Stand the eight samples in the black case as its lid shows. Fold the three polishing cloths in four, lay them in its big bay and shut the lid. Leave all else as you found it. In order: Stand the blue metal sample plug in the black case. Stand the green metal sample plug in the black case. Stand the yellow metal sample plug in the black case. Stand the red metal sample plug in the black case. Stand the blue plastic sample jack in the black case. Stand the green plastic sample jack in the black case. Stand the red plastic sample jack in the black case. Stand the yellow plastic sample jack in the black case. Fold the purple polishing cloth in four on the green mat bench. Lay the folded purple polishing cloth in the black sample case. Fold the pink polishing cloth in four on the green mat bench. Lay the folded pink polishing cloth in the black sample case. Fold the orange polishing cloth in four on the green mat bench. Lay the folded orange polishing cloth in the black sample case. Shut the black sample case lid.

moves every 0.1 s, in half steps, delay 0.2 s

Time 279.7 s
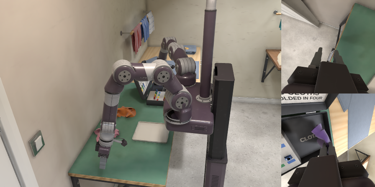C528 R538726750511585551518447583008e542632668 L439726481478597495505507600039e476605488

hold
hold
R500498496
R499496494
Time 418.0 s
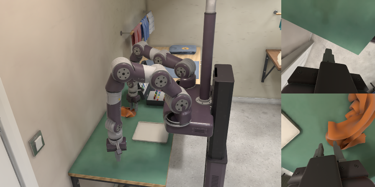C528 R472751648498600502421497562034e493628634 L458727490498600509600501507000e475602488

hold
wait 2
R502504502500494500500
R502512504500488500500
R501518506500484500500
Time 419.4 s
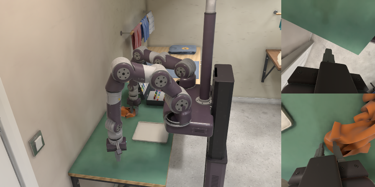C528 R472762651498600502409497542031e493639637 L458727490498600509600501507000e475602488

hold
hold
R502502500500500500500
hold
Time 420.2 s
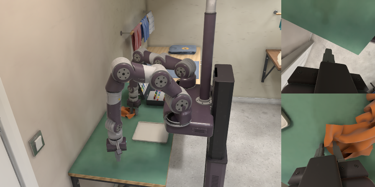C528 R472763652497600502409497542027e493640637 L458727490498600509600501507000e475602488

R498502500500500502493
R498502502
R498502502
hold
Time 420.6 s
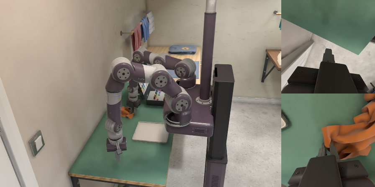C528 R471763652496600502409496542016e493640637 L458727490498600509600501507000e475602488

R500502500502500500500
hold
R500502500500500500503
hold
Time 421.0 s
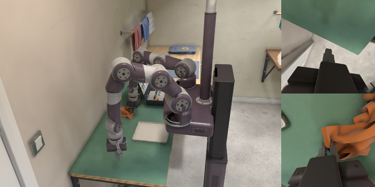C528 R471763652496600503409496542016e493640637 L458727490498600509600501507000e475602488

hold
R498502500500500500491
R496502502
R498504502500500500496
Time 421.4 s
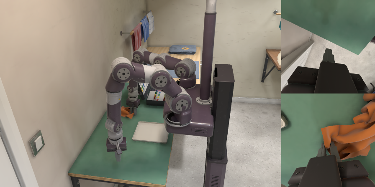C528 R470762652496600502409496542011e493640637 L458727490498600509600501507000e475602488

R496504502502502500495
R496504502
R494504503500500500500
hold
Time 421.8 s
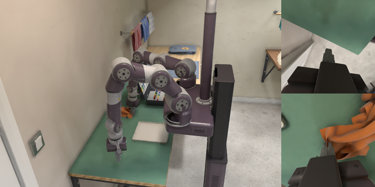C528 R470762652497600503410496542004e492641637 L458727490498600509600501507000e475602488

hold
hold
hold
R496486500
R494466499
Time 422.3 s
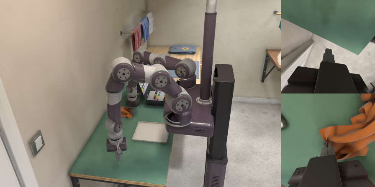C528 R469762653497600502409496542004e492641637 L458727490498600509600501507000e475602488

R492444497500498502500
R493428495500496504500
R491418491501496506500
R488414487501496508500
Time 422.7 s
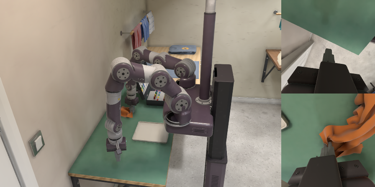C528 R467753652495600503409494541003e493631636 L458727490499600509600501507000e475602488

R484408486501494512500
R482402484500494514500
R482400482500494516500
R483400478498492516500
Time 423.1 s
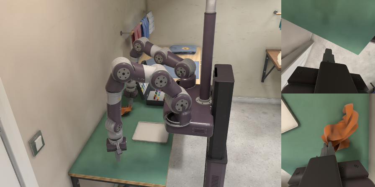C528 R465736650488599504408488538003e497614631 L458727490499600509600501507000e475602488

R485400472498492516500
R486400465498492516500
R487402459498492516500
R488404453496492517500
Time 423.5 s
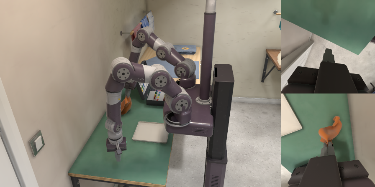C528 R461716645476597502409477533003e505598624 L458727490499600509600501507000e475602488

R492410447496492515500
R493416440495492513500 L502496502500502500510
R492424432495490513500 L497480512507504505500
R493434424493490511500 L493462525513506511524
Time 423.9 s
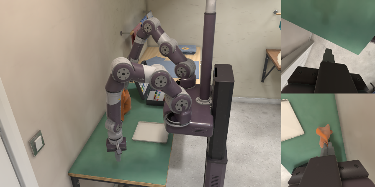C528 R459697635465594499410467529003e515585615 L458727490499600509600501507000e475602488

R495446420493492507500 L490444537520508516500
R496458418493492505500 L490432548526512517510
R498468416495494505500 L488428554528514517500
R498474414494494503500 L486430556530514515505
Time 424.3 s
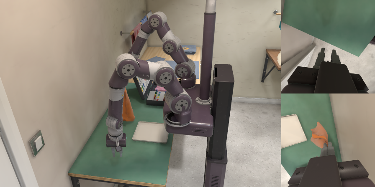C528 R457683617459591493411462524003e522578605 L456716497490597522599510501034e485596489

R498480414492494501500 L491434559530516515500
R496484414492494501500 L492436565530518515500
R498486416494494501500 L494438569530518513500
R500488415494494499500 L496440571531518510500
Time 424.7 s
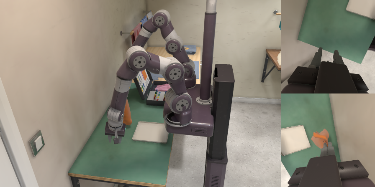C528 R456679599458590488410462522003e525575598 L453703510483589542597522493039e494590491

R500488415494494499500 L498442571531518510500
R498488418494494501500 L500444568529518511500
R500488432494494501500 L501452558525516507500
R500490450 L501464542519512506500e509504507
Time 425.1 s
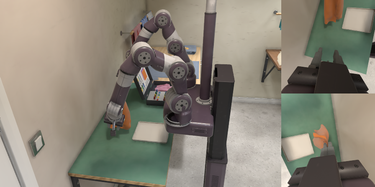C528 R456677584460590484409463520003e526574591 L452692522483579559594530487039e498588494

R501494472 L501480524510508503500e506506503
R503496490498498500500
hold
hold
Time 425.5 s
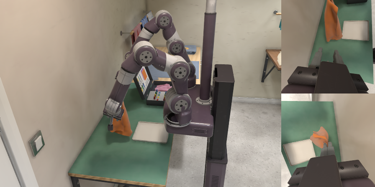C528 R456676575460590482409463519003e527574589 L452686530485572568592535483039e499588495

R502498500
hold
L504498500
hold
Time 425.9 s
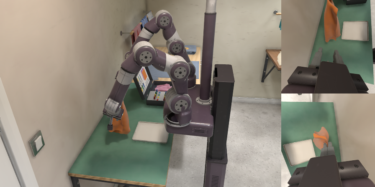C528 R456676575460590481409463519003e527574589 L452687530485572568592535483039e499588495

hold
hold
hold
hold
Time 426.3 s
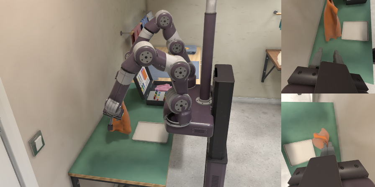C528 R456676575460590481409463519003e527574589 L452686530485572568592535483039e499588495

hold
hold
hold
hold
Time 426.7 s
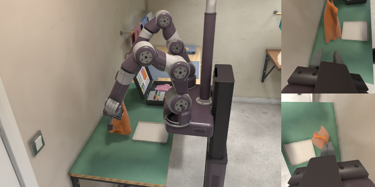C528 R456676575460590481409463519003e527574589 L452686530485572568592535483039e499588495

hold
hold
hold
hold
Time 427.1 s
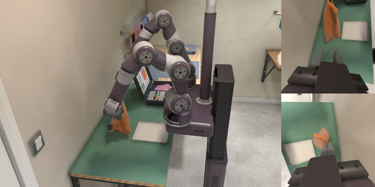C528 R456676575460590481409463519003e527574589 L452687530485572568592535483039e499588495

hold
hold
hold
hold
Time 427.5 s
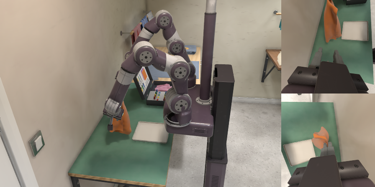C528 R456676575460590481409463519003e527574589 L452686530485572568592535483039e499588495

hold
hold
hold
hold
